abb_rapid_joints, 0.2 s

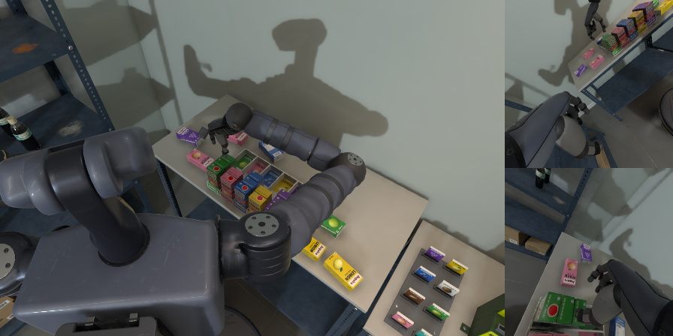R joints 71 49 -66 117 64 -72 37, 520 -130 145, -2 4 -100, 88 48 0, 36, tips 15 11 124, 16 82 125, 7 44 74, -10 40 65, -21 39 58. L joints 109 99 -99 127 106 -65 -21, 380 337 180, 0 0 -100, -67 74 0, 37, tips 15 -11 124, 15 -83 125, 6 -43 74, -10 -40 66, -22 -39 59. Torso joints 715. Camera -191 -190 877, 64 -4 -77, -8 -100 -1
T_ROB_R: MoveAbsJ [71.1,49.4,-66.1,116.7,63.5,-71.8,36.7], vmax, fine, tool0;
T_ROB_R: g_MoveTo 36.3;
T_ROB_R: Set_thumb [15.2,11.5,124.3];
T_ROB_R: Set_index [15.5,81.8,125.4];
T_ROB_R: Set_middle [6.6,43.7,73.7];
T_ROB_R: Set_ring [-9.8,40.0,64.6];
T_ROB_R: Set_little [-21.4,39.0,58.3];
T_ROB_L: MoveAbsJ [109.3,98.5,-99.4,126.6,106.3,-64.6,-21.1], vmax, fine, tool0;
T_ROB_L: g_MoveTo 36.7;
T_ROB_L: Set_thumb [15.2,-11.2,124.3];
T_ROB_L: Set_index [14.8,-82.5,125.4];
T_ROB_L: Set_middle [6.5,-43.3,73.9];
T_ROB_L: Set_ring [-10.1,-40.4,65.7];
T_ROB_L: Set_little [-21.6,-39.1,59.1];
Set_torso [715.1];

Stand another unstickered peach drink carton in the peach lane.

T_ROB_R: MoveAbsJ [72.1,42.9,-69.4,116.1,52.0,-80.1,56.3], vmax, fine, tool0;
T_ROB_R: g_MoveTo 37.6;
T_ROB_R: Set_thumb [15.3,10.6,124.3];
T_ROB_R: Set_index [15.7,82.4,125.4];
T_ROB_R: Set_middle [6.6,43.8,73.9];
T_ROB_R: Set_ring [-9.8,40.1,66.4];
T_ROB_R: Set_little [-21.1,38.9,58.5];
T_ROB_L: MoveAbsJ [109.1,98.6,-99.6,126.7,106.1,-64.2,-21.3], vmax, fine, tool0;
T_ROB_L: g_MoveTo 36.9;
T_ROB_L: Set_thumb [15.3,-11.0,124.3];
T_ROB_L: Set_index [14.9,-82.7,125.4];
T_ROB_L: Set_middle [6.5,-44.0,73.4];
T_ROB_L: Set_ring [-10.2,-41.0,65.2];
T_ROB_L: Set_little [-21.3,-39.2,58.5];
Set_torso [717.5];
